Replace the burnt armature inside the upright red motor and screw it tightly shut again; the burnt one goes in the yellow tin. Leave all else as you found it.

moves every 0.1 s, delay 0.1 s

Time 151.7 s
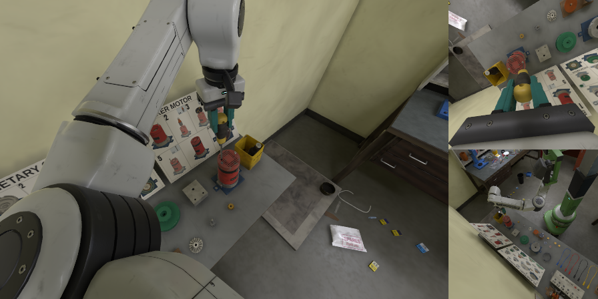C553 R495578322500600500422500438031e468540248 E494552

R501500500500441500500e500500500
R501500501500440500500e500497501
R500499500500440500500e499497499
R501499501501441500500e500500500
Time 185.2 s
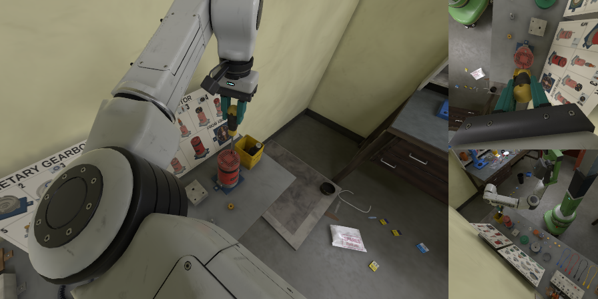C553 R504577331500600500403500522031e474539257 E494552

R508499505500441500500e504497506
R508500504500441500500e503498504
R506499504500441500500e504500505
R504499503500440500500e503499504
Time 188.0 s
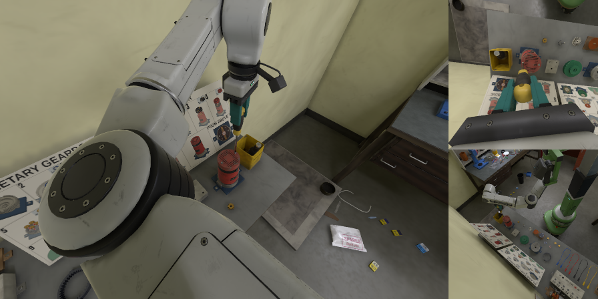C553 R508580334500600500439500421031e475538259 E494552

R499503500500560500500
R499503500500560500500
R500503500500560500500e501506500
R500503500500559500500
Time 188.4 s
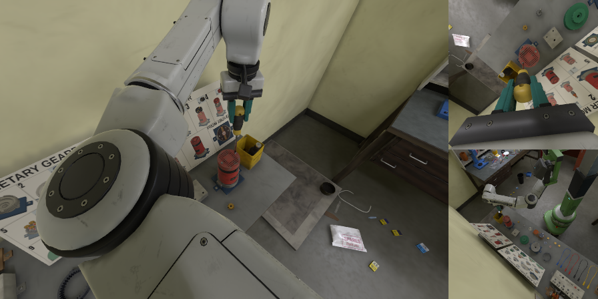C553 R507580334500600500400500496031e475537259 E494552

R500503500500559500500
R500503500500560499500
R500503501499561500500
R500503501499561500500
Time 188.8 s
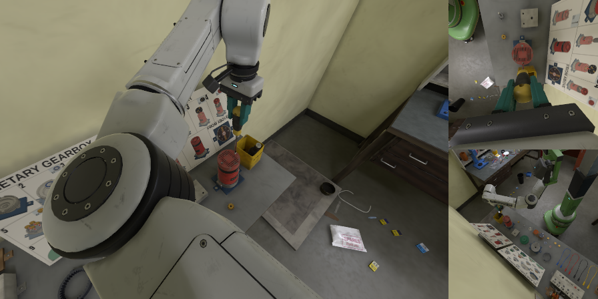C553 R507581334500600501432499573031e475538259 E494552

R500503500500560500500
R500503500500559499500
R501503500499559500500
R501503500499560500500
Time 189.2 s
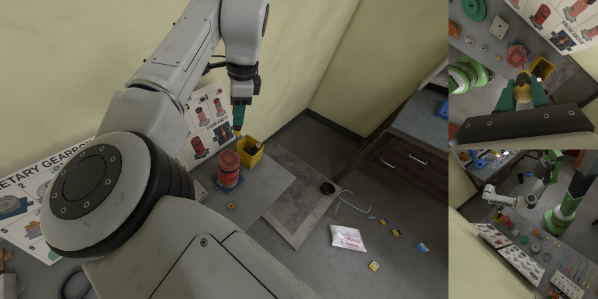C553 R507581334500600501511499599031e475538259 E494552

R501503500499561500500
R501503500499562500500
R501503499499562500500e501506500
R501500499500551500500
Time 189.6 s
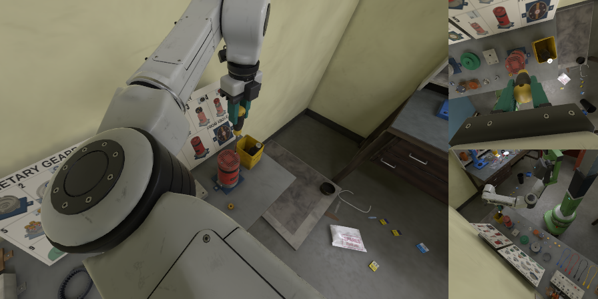C553 R508581335500600500584500554031e476537260 E494552

R501494499499528500500e502503502
R500490500499498500500
R500491500500468500500
R499495500500449500500e499496499
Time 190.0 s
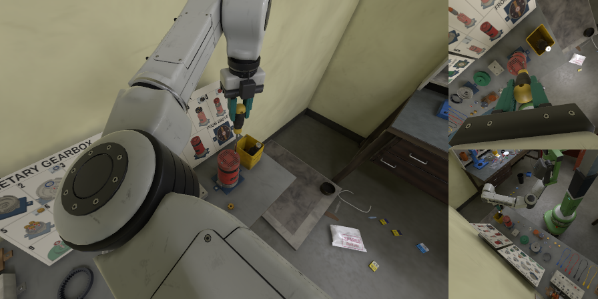C553 R508578334500600500594500533031e476539260 E494552

R499498499500441500500e499498499
R499498499500439500500
R500499499500439500500e501506500
R500500499500439500500
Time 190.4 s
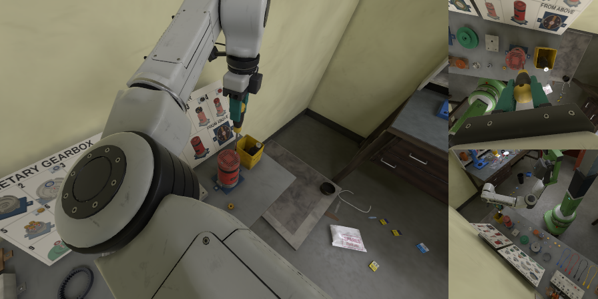C553 R507578334500600500526500596031e476540260 E494552

R500499499500439501500e501505500
R500500499500439500500
R500499499500439500500e502505502
R500500499500438500500
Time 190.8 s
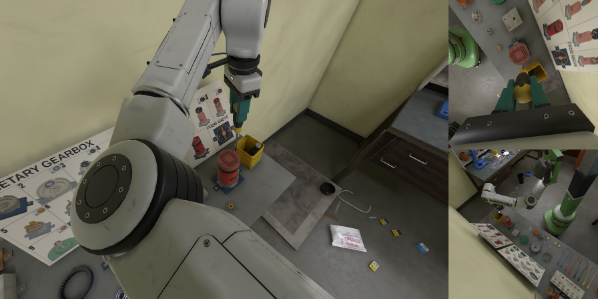C553 R507578334500600500441500581031e477542260 E494552

R501499499500438500500
R501499499500439500500e503507502
R501500499500439500500
R501500500500439500500e504507503
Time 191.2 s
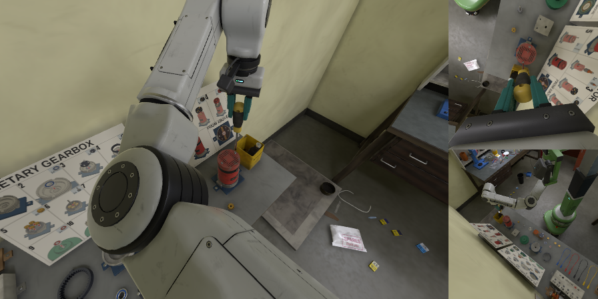C553 R507577334500600500401500516031e478545261 E494552

R501500500500439500500
R501499500500438500500
R501499500500438500500e504508502
R501500500500439500500e503506501
